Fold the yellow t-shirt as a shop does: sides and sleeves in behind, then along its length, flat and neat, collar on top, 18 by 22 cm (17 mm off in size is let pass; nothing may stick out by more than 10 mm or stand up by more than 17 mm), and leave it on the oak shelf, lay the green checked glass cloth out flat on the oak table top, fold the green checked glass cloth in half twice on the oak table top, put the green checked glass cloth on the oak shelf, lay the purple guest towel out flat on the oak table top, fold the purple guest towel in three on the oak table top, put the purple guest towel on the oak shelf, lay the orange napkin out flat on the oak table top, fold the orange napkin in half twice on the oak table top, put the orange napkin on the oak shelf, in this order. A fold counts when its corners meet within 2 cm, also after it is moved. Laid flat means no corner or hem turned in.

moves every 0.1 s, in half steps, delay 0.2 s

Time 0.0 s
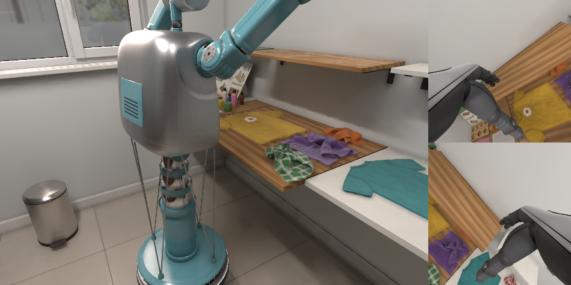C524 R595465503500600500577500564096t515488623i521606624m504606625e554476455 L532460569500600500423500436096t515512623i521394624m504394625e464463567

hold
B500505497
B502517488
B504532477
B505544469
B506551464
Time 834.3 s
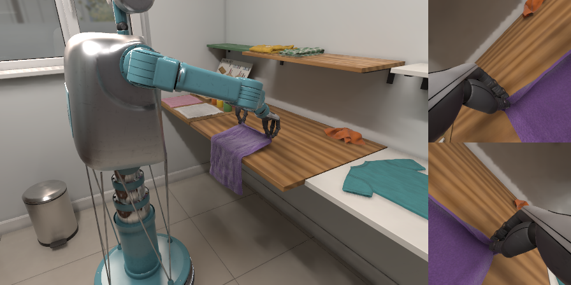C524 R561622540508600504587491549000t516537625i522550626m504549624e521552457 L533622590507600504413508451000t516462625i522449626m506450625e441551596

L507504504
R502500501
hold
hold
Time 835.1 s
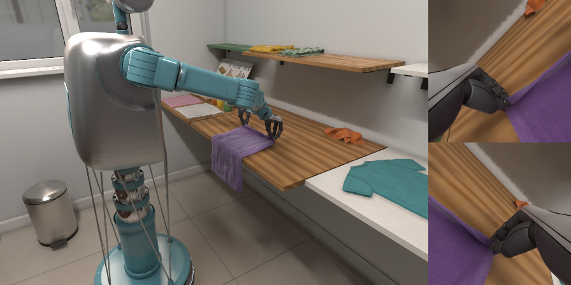C524 R564624542509599505586490549000t516537625i522550626m504549624e519553461 L536624591509599505414510451000t516462625i522449626m506450625e443553593

hold
hold
hold
hold
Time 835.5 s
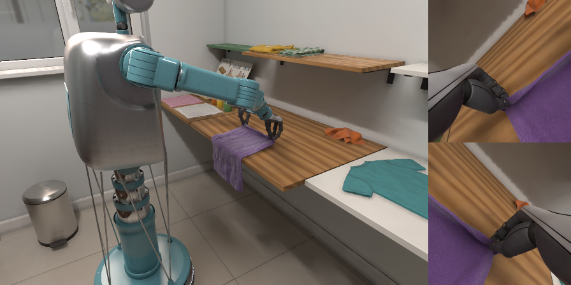C524 R564624542509599505586490549000t516537625i522550626m504549624e519553461 L536624591509599505414510451000t516462625i522449626m506450625e443553593

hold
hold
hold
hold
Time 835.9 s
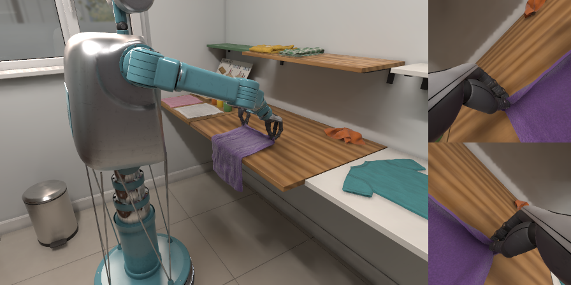C524 R564624542509599505586490549000t516537625i522550626m504549624e519553461 L536624591509599505414510451000t516462625i522449626m506450625e443553593

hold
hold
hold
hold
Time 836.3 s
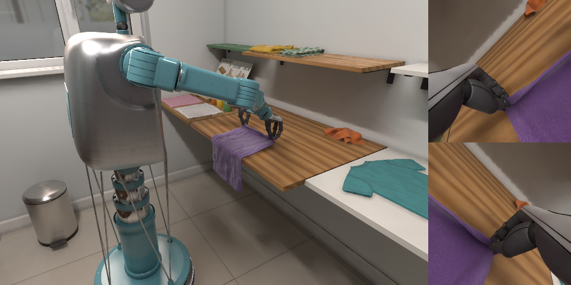C524 R564624542509599505586490549000t516537625i522550626m504549624e519553461 L536624591509599505414510451000t516462625i522449626m506450625e443553593

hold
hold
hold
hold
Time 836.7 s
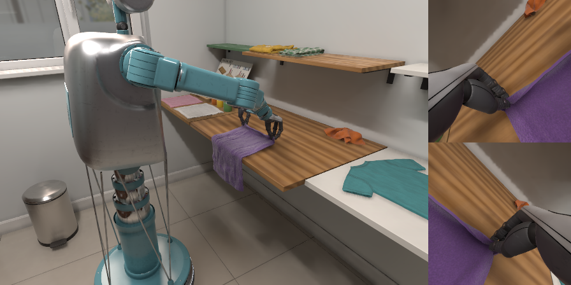C524 R564624542509599505586490549000t516537625i522550626m504549624e519553461 L536624591509599505414510451000t516462625i522449626m506450625e443553593

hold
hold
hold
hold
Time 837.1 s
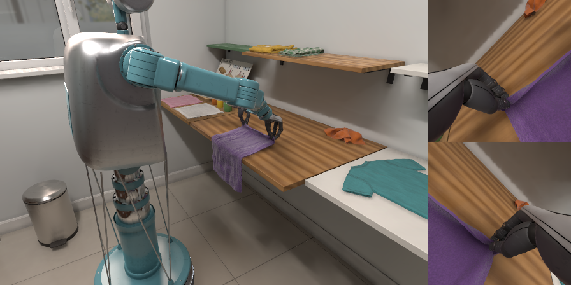C524 R564624542509599505586490549000t516537625i522550626m504549624e519553461 L536624591509599505414510451000t516462625i522449626m506450625e443553593

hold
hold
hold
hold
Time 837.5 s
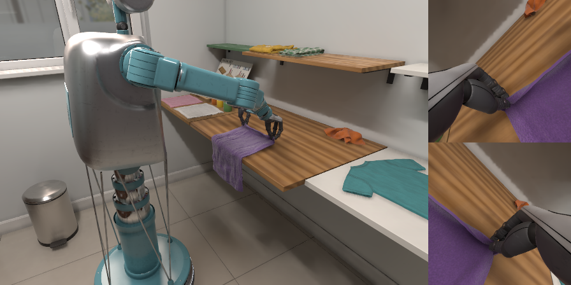C524 R564624542509599505586490549000t516537625i522550626m504549624e519553461 L536624591509599505414510451000t516462625i522449626m506450625e443553593

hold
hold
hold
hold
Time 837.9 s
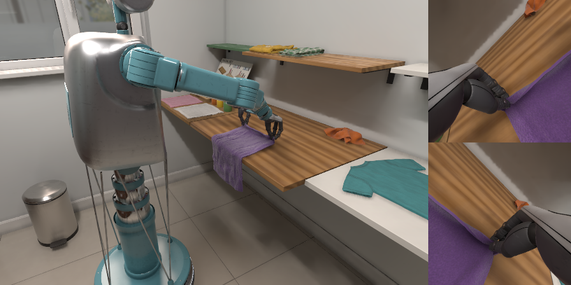C524 R564624542509599505586490549000t516537625i522550626m504549624e519553461 L536624591509599505414510451000t516462625i522449626m506450625e443553593

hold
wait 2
B504500500
B514500500
B528500500
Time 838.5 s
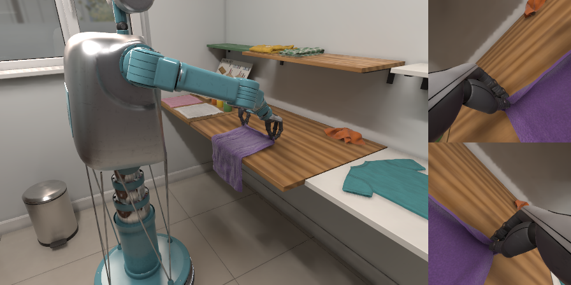C524 R564624542509599505586490549000t516537625i522550626m504549624e519553461 L536624591509599505414510451000t516462625i522449626m506450625e443553593

B540500500
B550500501
B557500501
B561500500
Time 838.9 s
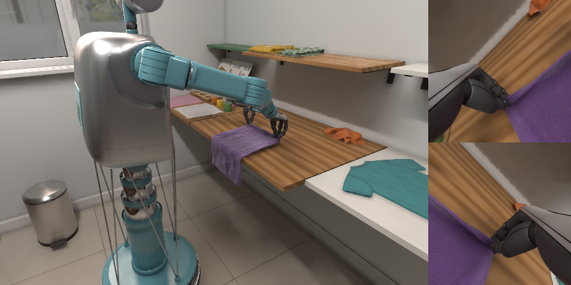C524 R574624547509599505586490549000t516537625i522550626m504549624e528553467 L545624597509599505414510451000t516462625i522449626m506450625e453553598

B560500500
B557500500
B550500500
B541500501
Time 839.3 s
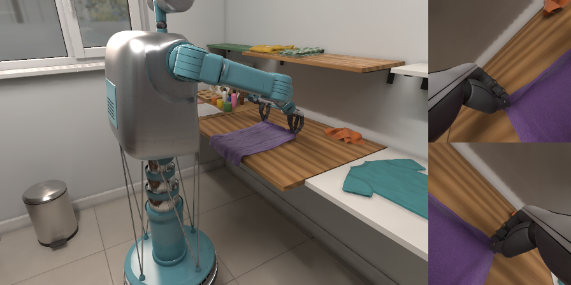C524 R597625560509600505586490549000t516537625i522550626m504549624e551553480 L568625610509600505414510450000t516462625i522449626m506450625e476553611

B529500501
B516500500
hold
hold
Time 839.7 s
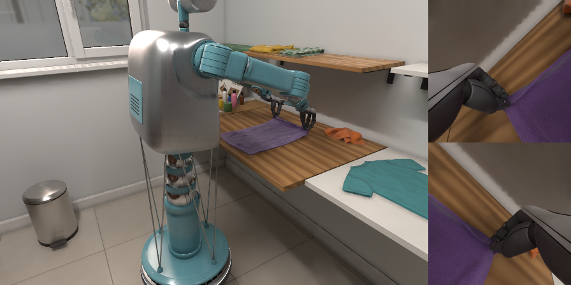C524 R613625570509600505586490550000t516537625i522550626m504549624e568553490 L584625620508600505414510450000t516462625i522449626m506450625e492553621

hold
hold
hold
hold
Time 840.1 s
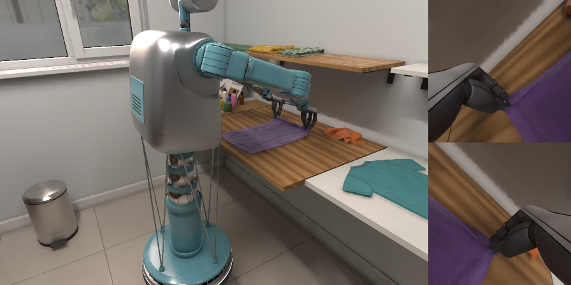C524 R614624570509599505586490549000t516537625i522550626m504549624e568553490 L585624620509599505414510450000t516462625i522449626m506450625e493553621

hold
R500502500 L500502500
R502504501 L502504501
R503508502501500498500 L503508502501500498500
R503512502502500497500 L505512503502500497500
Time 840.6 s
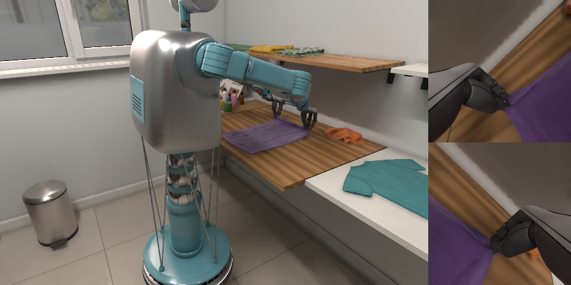C524 R614624570509599505586490549000t516537625i522550626m504549624e569553490 L585625620509599505414510450000t516462625i522449626m506450625e493553621

R505514503502500497500 L505514503502500497500
R505514503502500497500 L505512503502500497500
R503510502502500497500 L504508500502500497500
L502506501
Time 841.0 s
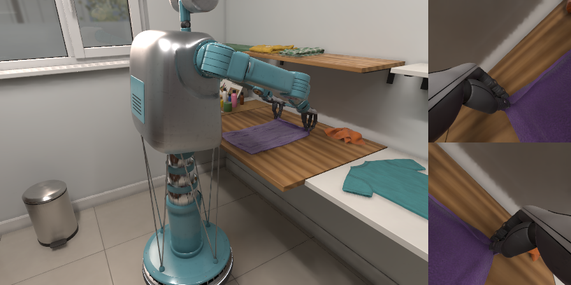C524 R615627571511599506586488549000t516537625i522550626m504549624e568554491 L586627621510599506414512451000t516462625i522449626m506450625e493555620

hold
R500502500
hold
R500500500
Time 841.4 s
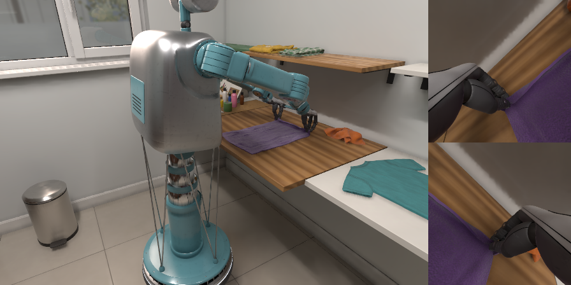C524 R615628571512599507586486549000t516537625i522550626m504549624e567555491 L587628621512599507414514451000t516462625i522449626m506450625e493556619

hold
hold
hold
L501500498
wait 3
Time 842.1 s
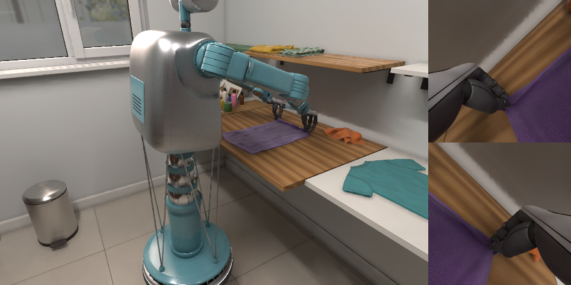C524 R615628571512599507586486549000t516537625i522550626m504549624e567556491 L587628621512599507414514451000t516462625i522449626m506450625e493556619

hold
R502500501501500498500t504535482i497478488m501492495 L502500501501500498500t504463481i496523488m499510494
R505500503502500497500t501518492i499496497m500502498 L503498502502500497500t501482491i498508495m499499497
R505500503t499496499i500511500m500514501 L505498503502500497500t500504499i499489500m500487500
R505500503502500497500t499487500i499514499m499514500 L505500503502500497500t499513500i499484500m501486501
R505498503502500497500t499485500i499516499m499517501 L505500503502500497500t500516500i499484499m501482501
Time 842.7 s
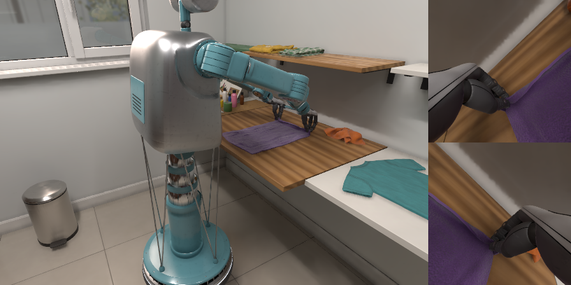C524 R616628571513599507586485549000t516538624i522552626m505550624e567556492 L587628621513599508414515451000t516461625i522448626m503450624e493556619

R505498503502500497500t500489501m500510501 L505498503502500497500m500490500
R505500503502500497500t500496500i500505500m500504501 L505498503502500497500t500504500i500497500m500495500
R505500503502500497500t500500501i500500501 L505500503502500497500
R505500503502500497500t500501500 L505500503500500496500
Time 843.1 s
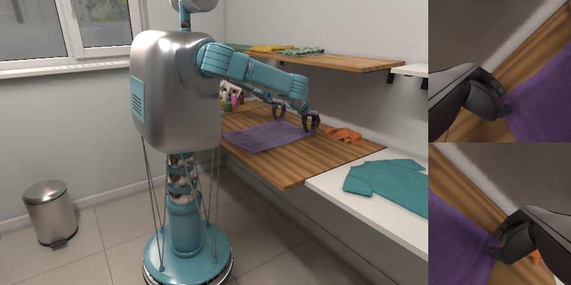C524 R617628572516598509585482549028t515525624i521569625m504569625e567556492 L588628622515598509415518451028t515475624i521431625m504432625e494557618

R502500504 L505498503m500501500
R501500503501500498500 L502498504501500498500
L502500501
hold
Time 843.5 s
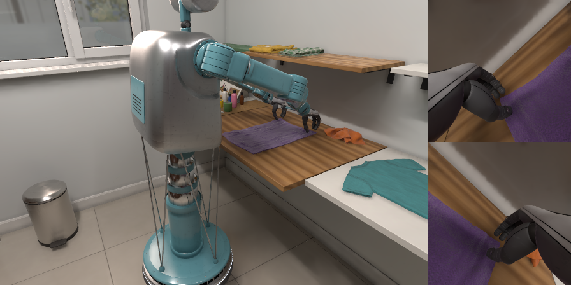C524 R618628573518598510585480549029t515525624i521569626m504569625e566557492 L589628622518598510415520451029t515475624i521431626m504431625e494557618

hold
R502500501 L502500501
R505500503502500497500 L503500502502500497500
R510500506504500493500 L510500506504500493500
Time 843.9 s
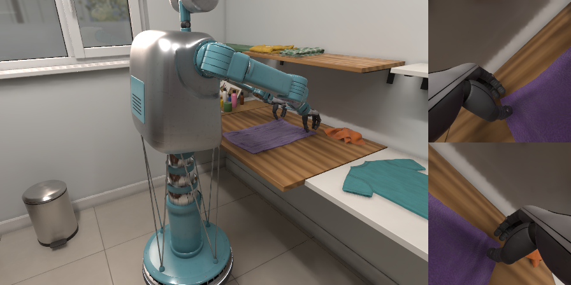C524 R618628573518598510585479549028t515525624i521569626m504569625e566557492 L590628623518598510415521451028t515475624i521431626m504432625e494557618

R516500509505500491500 L516500509505500491500
R519500511506500490500 L519500511506500490500
R521500512507500488500 L522500510507500488500
R521498512507500488500 L523498513508500486500
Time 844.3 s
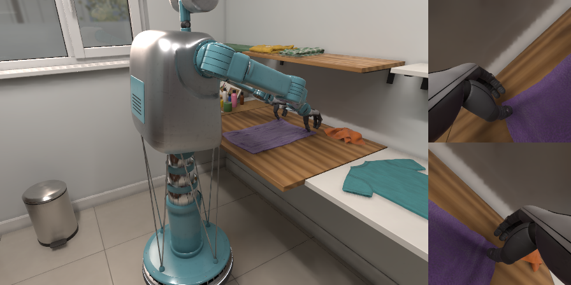C524 R621628575523596513584474548028t515525624i521569626m504568625e565558494 L592627624523596513416526452028t515475624i521431626m504432625e494558617

R521494512507500488500 L521494512507500488500
R516488509506500490500 L513488510505500491500
R509482505 L510482503503500495500
R503476499 L502476501
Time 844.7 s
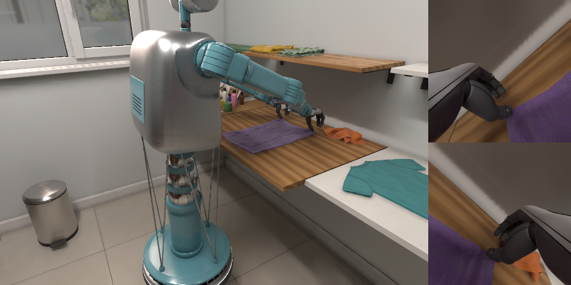C524 R626627577531593518581464546028t515525624i521569626m504568625e563560497 L597627627531593518419536453028t515475624i521431626m504432625e496561613

R497474498 L497474498499500502500
R490474497498500503500 L489476496497500505500e495476525
R488476493496500507500e519474483 L488476493496500507500
R487480490496500507500 L488478493496500507500
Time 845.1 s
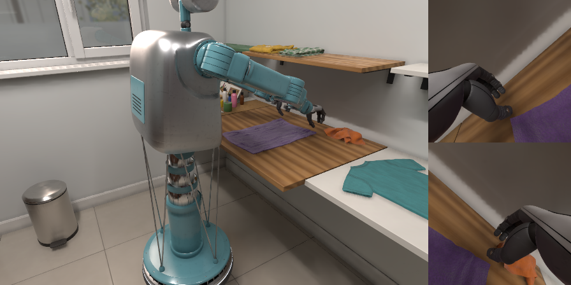C524 R626622577532593518581463546028t515525624i521569626m504568625e564559495 L597622627532593518419536454028t515475624i521431626m504432625e495559615

R491484492496500507500 L490482494497500505500
R493488496 L491488495498500503500
R495492497498500503500 L495494497
L498498499499500502500
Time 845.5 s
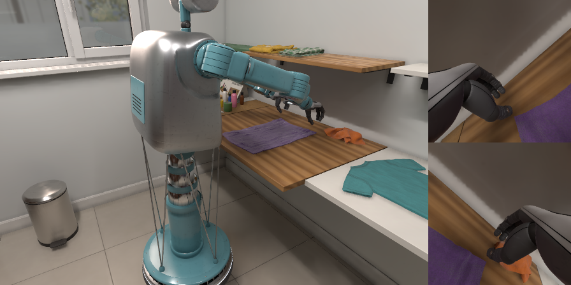C524 R623617576528595516582468547028t515525624i521569626m504568625e568554492 L595617625528595516418532453028t515475624i521431626m504432625e494555620

hold
hold
hold
R497500501 L499500497
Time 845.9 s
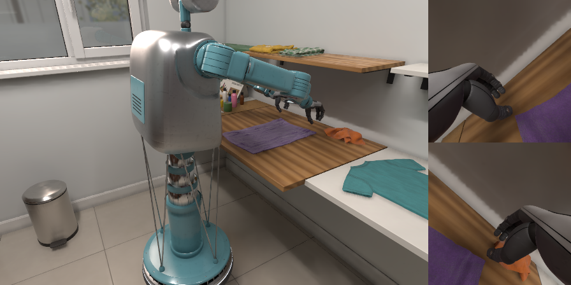C524 R623617575527595515583469547028t515525624i521569626m504568625e568553491 L594617625527595515418531453028t515475624i521431626m504432625e493554620

R493500496 L494500494 B503500500
R488500493 L488500493 B507500500
R485502489 L483502493 B510500500
R481502489 L481502489 B512500501
R477500487 L477500487 B513499501
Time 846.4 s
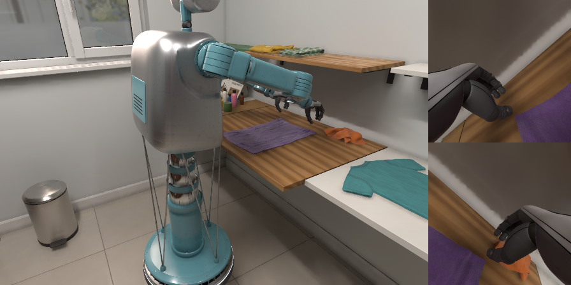C524 R623617575527595515583469547028t515525624i521569626m504568625e570553490 L594617625527595515418531452028t515475624i521431626m504432625e494554622

R479500488 L479500488 B512499500
R484502488 L484500488 B510500500
R487500490 L488500493 B507500500
L492500498 B504500500
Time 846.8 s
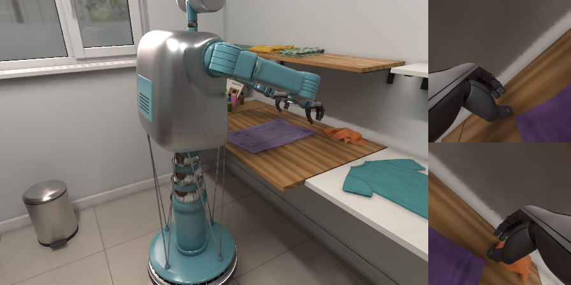C524 R623617575527595515582469547028t515525624i521569626m504568625e576554489 L594617625527595515418531452028t515475624i521431626m504432625e495555628

hold
R500500500
hold
hold
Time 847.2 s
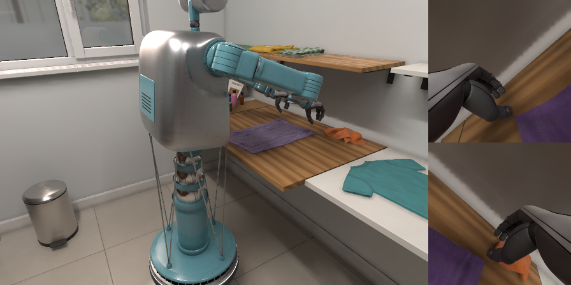C524 R623617575527595515583469547028t515525624i521569626m504568625e578554488 L594617625527595515418531452028t515475624i521431626m504432625e496555630

L500500500
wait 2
R500502500499500502500 L500502500499500502500
R500504500498498503500 L500504500498502503500
R500508500495498509500 L501508498495504509500
R499510497493498512500 L499512497495506513500
